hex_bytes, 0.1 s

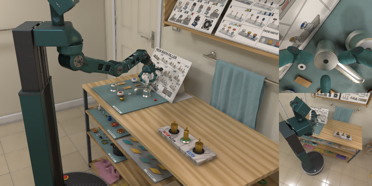R 75 829 1929, 0 100 0, -77 0 -63, 45, tips 0 -31 136, 27 15 136, -26 15 137. Base. Camera 899, 1 42 91, 100 -1 0

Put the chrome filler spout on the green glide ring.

7F97FD85A800800800B15800800800800800800800800800800800800
